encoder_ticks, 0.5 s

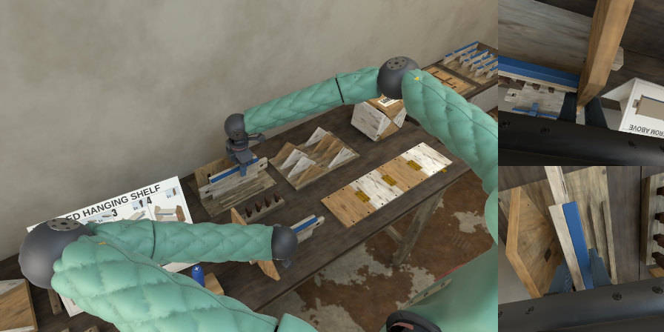R joints 90 20 -113 79 94 -68 -32, 881 -24 93, 0 0 -100, -100 0 0, 25. L joints 94 35 -130 134 -156 77 -61, 605 102 104, 64 -1 -76, 1 100 -1, 12. Torso joints 780. Base. Camera 97 416 1045, 59 -36 -72, -54 -84 -3
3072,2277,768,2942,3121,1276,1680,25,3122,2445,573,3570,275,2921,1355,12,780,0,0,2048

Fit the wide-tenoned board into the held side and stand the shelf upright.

3130,2318,785,3026,3142,1240,1720,0,3121,2446,574,3571,274,2923,1355,0,781,0,0,2048
